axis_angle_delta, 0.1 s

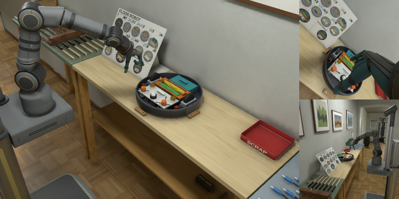R 467 -173 206, 0 0 -100, 100 -1 0, 60, tips 13 -10 103, 13 88 104, 5 37 63. Base. Camera -286 -1152 922, 53 61 -59, 76 -65 1

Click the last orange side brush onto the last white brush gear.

done
